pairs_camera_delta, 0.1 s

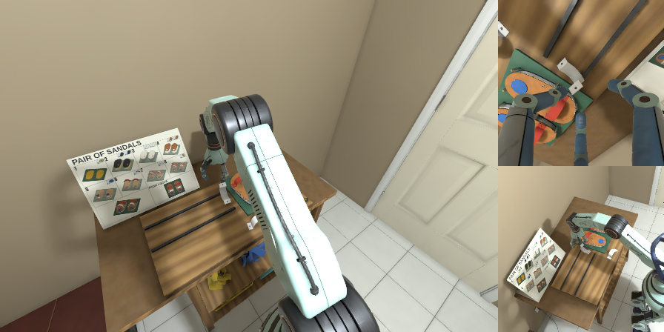R -130 40 884, 1 77 63, -64 -48 60, 63, tips 0 -32 147, 47 27 149, -28 16 146. Base. Camera 737, 0 -76 -65

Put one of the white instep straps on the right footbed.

position x=+0 y=+1 z=+3 rotation rx=-1.0 ry=+7.6 rz=+5.1 grip=+6 thumb thumb_x=+0 thumb_y=+0 thumb_z=+0 index index_x=+8 index_y=+5 index_z=-2 middle middle_x=+0 middle_y=+0 middle_z=+0 | base forward=+0 left=+0 turn_left=+0.0
